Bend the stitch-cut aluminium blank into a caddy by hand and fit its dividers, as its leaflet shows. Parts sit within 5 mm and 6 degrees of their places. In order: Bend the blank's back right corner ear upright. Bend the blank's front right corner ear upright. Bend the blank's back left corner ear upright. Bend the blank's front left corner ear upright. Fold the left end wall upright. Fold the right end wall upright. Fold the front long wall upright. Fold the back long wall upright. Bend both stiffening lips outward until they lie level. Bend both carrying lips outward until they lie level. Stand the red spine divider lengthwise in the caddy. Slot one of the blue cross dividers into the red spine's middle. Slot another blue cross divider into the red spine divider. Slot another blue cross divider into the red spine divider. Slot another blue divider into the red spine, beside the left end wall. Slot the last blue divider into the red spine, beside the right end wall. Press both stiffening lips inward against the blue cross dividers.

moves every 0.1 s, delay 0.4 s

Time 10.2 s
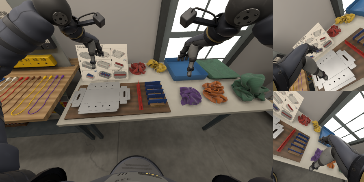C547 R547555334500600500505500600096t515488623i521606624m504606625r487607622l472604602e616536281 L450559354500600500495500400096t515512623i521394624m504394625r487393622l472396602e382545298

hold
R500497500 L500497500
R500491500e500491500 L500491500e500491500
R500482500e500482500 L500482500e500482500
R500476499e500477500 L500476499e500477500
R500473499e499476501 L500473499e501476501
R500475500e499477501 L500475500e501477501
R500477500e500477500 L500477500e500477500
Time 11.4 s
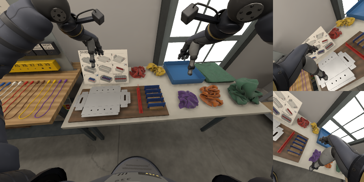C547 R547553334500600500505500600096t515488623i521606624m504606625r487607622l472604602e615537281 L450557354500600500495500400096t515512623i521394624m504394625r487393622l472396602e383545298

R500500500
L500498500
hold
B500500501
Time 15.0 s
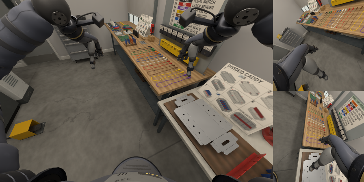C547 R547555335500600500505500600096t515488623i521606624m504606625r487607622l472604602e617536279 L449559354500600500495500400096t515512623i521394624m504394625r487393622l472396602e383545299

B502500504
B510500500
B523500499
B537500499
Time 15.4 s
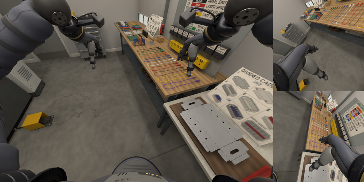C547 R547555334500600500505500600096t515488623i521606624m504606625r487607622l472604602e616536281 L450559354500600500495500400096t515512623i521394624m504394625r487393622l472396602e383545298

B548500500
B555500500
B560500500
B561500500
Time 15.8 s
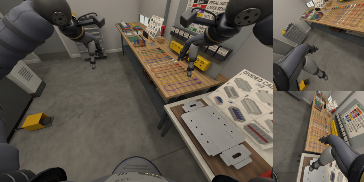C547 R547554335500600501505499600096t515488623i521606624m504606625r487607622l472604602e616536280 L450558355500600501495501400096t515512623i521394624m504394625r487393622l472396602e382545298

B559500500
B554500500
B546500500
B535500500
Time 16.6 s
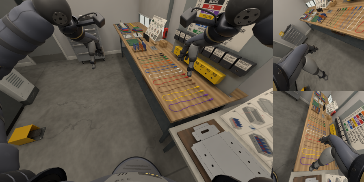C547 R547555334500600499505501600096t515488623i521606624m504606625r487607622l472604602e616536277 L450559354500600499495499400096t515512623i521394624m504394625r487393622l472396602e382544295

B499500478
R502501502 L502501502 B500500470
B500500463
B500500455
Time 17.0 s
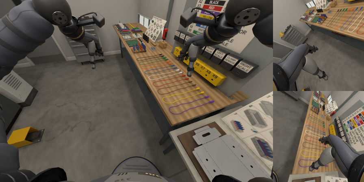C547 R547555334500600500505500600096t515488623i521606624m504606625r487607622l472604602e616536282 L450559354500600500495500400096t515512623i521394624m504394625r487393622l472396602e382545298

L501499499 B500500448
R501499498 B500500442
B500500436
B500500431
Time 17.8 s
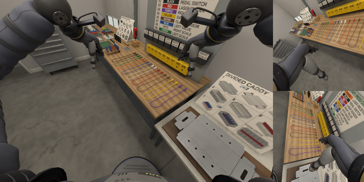C547 R547555334500600500505500600096t515488623i521606624m504606625r487607622l472604602e614536283 L450559354500600500495500400096t515512623i521394624m504394625r487393622l472396602e381544295

B500500417
B500500417
B500500418
B500500420
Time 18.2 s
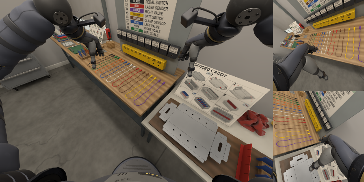C547 R547555334499600500505500600096t515488623i521606624m504606625r487607622l472604602e614536284 L450559354500600500495500400096t515512623i521394624m504394625r487393622l472396602e380544295

R500500499 B500500422
B500500425
B500500429
B500500434
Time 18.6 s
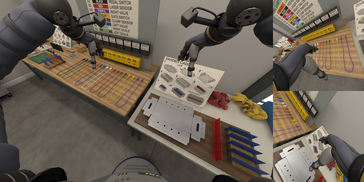C547 R547555334499600500505500600096t515488623i521606624m504606625r487607622l472604602e614536284 L450559354500600500495500400096t515512623i521394624m504394625r487393622l472396602e380544295

B500500440
B500500447
B500500454
B500500460
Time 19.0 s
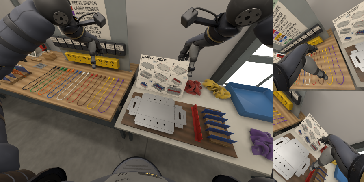C547 R547555334499600500505500600096t515488623i521606624m504606625r487607622l472604602e614536283 L450559354500600500495500400096t515512623i521394624m504394625r487393622l472396602e381544296

R499499500 B500500468
L499500499 B500500476
R498500500 B500500485
L498500500 B500500493
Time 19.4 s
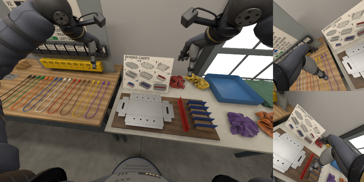C547 R547555334499600500505500600096t515488623i521606624m504606625r487607622l472604602e616536280 L450559354500600500495500400096t515512623i521394624m504394625r487393622l472396602e382544298

L498500500
hold
hold
hold
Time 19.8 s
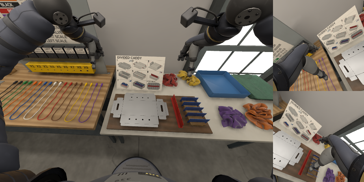C547 R547555334499600500505500600096t515488623i521606624m504606625r487607622l472604602e616536281 L450559354500600500495500400096t515512623i521394624m504394625r487393622l472396602e382545298

hold
Li499500500m500504500
Li498500500m500524497r500516501l500505502
Li496500500m501551480r500543492l502529507
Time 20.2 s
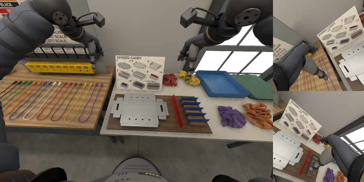C547 R547555334500600500505500600096t515488623i521606624m504606625r487607622l472604602e616536281 L450559354500600500495500400096t515512623i521394624m504394625r487393622l472396602e382545298

Li495500500m502555456r502563465l506558492
Lm502535456r503549448l507559464
Lm501513472r502524457l505535455
Lr501504479
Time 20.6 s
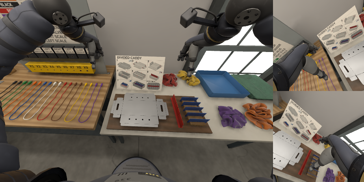C547 R547555334500600500505500600096t515488623i521606624m504606625r487607622l472604602e616536281 L450559354500600500495500400095t515512623i520394624m504409624r487402622l472399604e382545298

Lm500502495l500499486
Lr500500498
Ri499500500m500496500 Lr500499496l500500496
Ri497500500m500476497r500484501l500495502 Lm500500499l500500498
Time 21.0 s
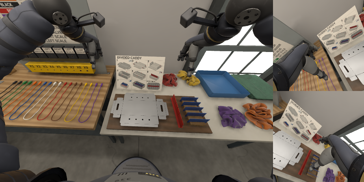C547 R547555334500600500505500600096t515488623i521606624m504606625r487607622l472604602e616536281 L450559354500600500495500400071t515512623i515396624m506455579r490461572l479462569e382545298

Ri496500500m501449480r500456492l502471507 Lr500500498
Ri495500500m502444456r502437465l506442492 Lr500500499
Rm502464456r503451448l507441464
Rm501487472r502477457l505465455
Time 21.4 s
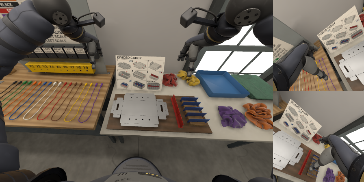C547 R547555334500600500505500600096t515488623i521606624m504604625r487606622l472604602e616536281 L450559354500600500495500400070t515512623i515396624m506457575r490460567l478461560e382545298

Rl501492465
Rm500499495l500500488
Rr500500498l501500498
Rr500501496l501500498
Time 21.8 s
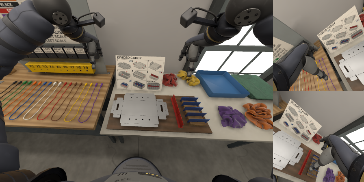C547 R547555334500600500505500600072t515488623i515605624m506545582r490540581l479540584e616536281 L450559354500600500495500400071t515512623i515396624m506457574r490460566l478461560e382545298

hold
Rr500500498l500500498
Rr500500499l500500499
hold
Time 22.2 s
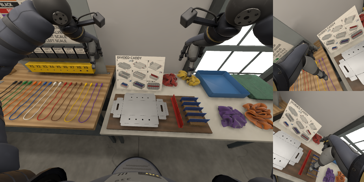C547 R547555334500600500505500600072t515488623i515605624m506544575r490539570l479538563e616536281 L450559354500600500495500400071t515512623i515396624m506457574r490460566l478461560e382545298

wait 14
R500515505498499500500t500505502i500490502 L511514498500508500500t500495501i500505501
R499530510495498500500t500512501i500483498 L523528497500516500500t500488501i500510501
R500537512494498500500t500511501i500484497 L528535497500519500500t500492501i500505500
R500537512494498500500t500511499i500487489 L527534497500519500500t500494500
R500536512494498499500t500509495i500495493 L527534496500519500500t500499500i500500499
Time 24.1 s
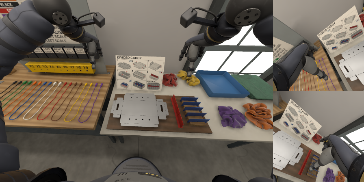C547 R547555334500600500505500600072t515488623i515605624m506543575r490540566l479539560e616536281 L450559354500600500495500400071t515512623i515396624m506457574r490460566l478461560e382545298

R499535511494498499500t500512488i500496492 L527533495500519499500t500492501i500506501m500500499l500500499
R498535511494498500500t500507491i500497494e497512506 L527534495500519499500t500499500i500502500m500499500l501500500
R499536512494498500500t499503493e498512505 L526534496500519500500t500499500i500501500m500499500
R500536512495498500500t500502498i500499500e496512506 L527534496500519500500m500500501
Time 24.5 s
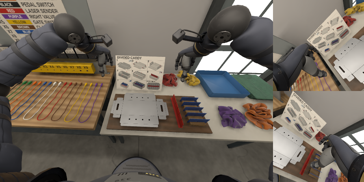C547 R547569338500600492502508600050t515500624i515586620m506543575r490540566l479539560e616542282 L461572352500600500469500405057t515502624i515404625m506457574r490460566l478461560e383552300

R500536511495498500500t500505498i500496500m500500498r500501499l500500499 L527533496500519499500
R499535511494498500500t500502499i500499499m500500499r500501500 L527533496500519499500
R499535511494498499500t500503500i501496498m500500499r500500499 L526533497500519500500e513515508
R499536512495498499500t500505500i501495498m500500497r500500497l501500497 L526534496500519500500e514514508
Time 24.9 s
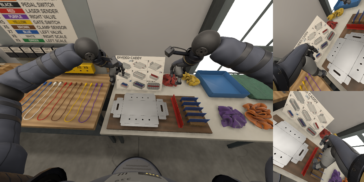C547 R547583343501599483500517599036t516511614i515581612m506543575r490540566l479539560e615548286 L471585351500600500446500416051t515499625i515407626m506456574r490460566l479461559e386560302

R499536512495498500500t500499497i500502500m500500501r500500501l500500501 L526533496500519499500
R499536511494498500500r500500501 L527533496500519499500
R499536511494498500500i499505501l500500502 L527534496500519500500
R499536511495498500500 L527534496501519500500
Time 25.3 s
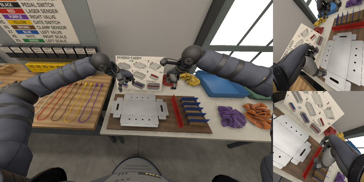C547 R546600348502596473496527596032t515514612i516578610m506543573r490540566l478539559e612554289 L484602349499600500422499437053t515500624i515407625m506456575r490460566l479461560e392567306

R499535512495498500500e487511510 L526534496501518500500
R500534511495498499500 L526533496500518499500
R499532510495499499500 L526532496500519499500
R499528509496499500500 L525532496500518500500
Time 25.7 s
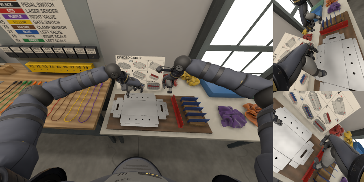C547 R546614352503594466494535594032t515514610i516579610m506543574r490540566l478539560e607561294 L494614347500600499409499459053t515500624i515407625m506456575r490460566l479461560e400575309

R500522507497499500500 L522529496500515500500
R500514504498499500500 L514523497500510500500
R499508502 L506516499501505500500
R499503501 L501508500
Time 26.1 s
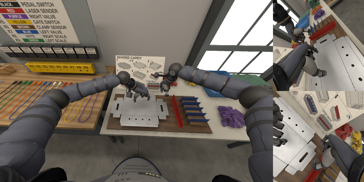C547 R546631357505590457491543590033t515513609i515580611m506543574r490540566l478539560e601566298 L507631345500600500401500490053t515500624i515407625m506456575r490460566l479461560e411582312

hold
R500500500
hold
hold
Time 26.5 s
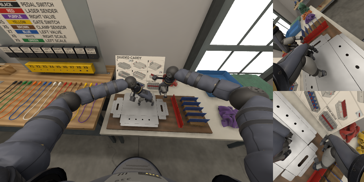C547 R546638359505588453490547588033t515513609i515580611m506543574r490540566l478539560e597570300 L514641344499600500400499506053t515500624i515407625m506456575r490460566l479461560e420588313

hold
R500506499 L500509498e500501499
R500513498 L500518497
R500517497 L500519497
R500516498 L500514499
R500513499 L499516500
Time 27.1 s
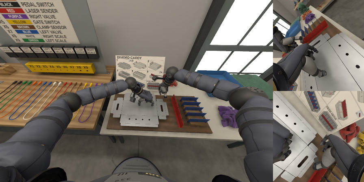C547 R546638360505589454490546588033t515513609i515580611m506543574r490540566l478539560e598570300 L514642344500600500400500506053t515500624i515407625m506456575r490460566l479461560e420588312

R500511501 L498520500
R500511503 L498521500i499498500
R501512503499500500500 Lt499497500i499497500
R502512502 Li499496500
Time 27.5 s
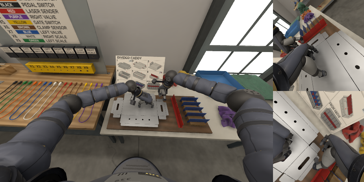C547 R546645359505589454490546588033t515513609i515580611m506543574r490540566l478539560e597573300 L514647344501600501400501506053t515500624i515408625m506456575r490460566l479461560e421591312

R502511501 Lt499496501
R501508493 Lt499495501i499495500
R500504486
R500499489 L497521500499500502500i499494499
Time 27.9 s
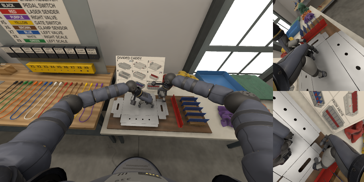C547 R546649359505589454490546588033t515513609i515580611m506543574r490540566l478539560e596576301 L515647345501600501400501506054t515502624i515409625m506456575r490460566l479461560e421591313

R501495497 Lt499494501
R501495502e502493501 Li500494499
R500493504
R500491503 Lt499493501
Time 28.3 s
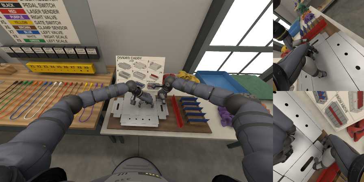C547 R546652356505589454490547588033t515513609i515580611m506543574r490540566l478539560e599577299 L515647344502600501400502506054t515502624i515409626m506456575r490460566l479461560e421591313

R500490502i500498499 Lt499493501i500495500
R500490502i500496498
R500491500i501494497 Lt499493501
R500492498i501492497 Lt499493501i500503500m500500499
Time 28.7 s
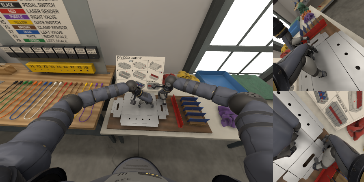C547 R546649354506588453490547588035t515513609i515582611m506544574r490540566l478539560e600575299 L515647344501600501400501506055t515502624i515407625m506456575r490460566l479461560e421591313

R500493497i501491497 Lt500488501i501513501m500500497r500500498l500499498
R500495498i501489497 Lt500479501i501522501r500500497l500500497
Ri502488497 Lt500475500i501526501m500500497
Ri502488497 Lt500476500i501523501m500500497r500500497l501500497
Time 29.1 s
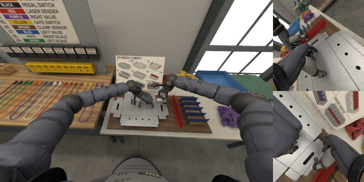C547 R546646353505588453490548587037t515513609i514586612m506544574r490540566l478539560e600573298 L515647344500600501400500506057t516502624i515402625m506456575r490460566l479461560e421590313

Ri502488497 Lt500479501i502520501m500500497r500500497
Ri501489497 Lt500485500i502514500m500500497l501499498
Ri501490498 Lt499490501i501509501m500500497r500500497l500500498
Lt499493501i501505501m500500497l500500498
